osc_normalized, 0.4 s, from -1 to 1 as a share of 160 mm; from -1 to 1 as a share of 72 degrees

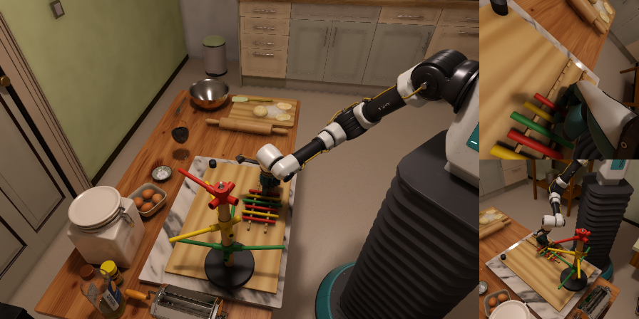R 292 -492 794, 25 24 -94, -69 -63 -34, 6, tips 18 31 105, 18 62 107, 7 43 73, -10 40 65, -21 39 59. Base. Camera 802 108 1712, -40 -61 -69, -82 58 -3

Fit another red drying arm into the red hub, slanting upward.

[0.007, 0.003, -0.051, 0.000, 0.000, 0.000, 0.93, 0.003, 0.007, 0.000, 0.002, -0.007, -0.001, 0.000, 0.000, 0.000, 0.000, 0.000, 0.000, 0.000, 0.000, 0.000, 0.000, 0.000, 0.000]
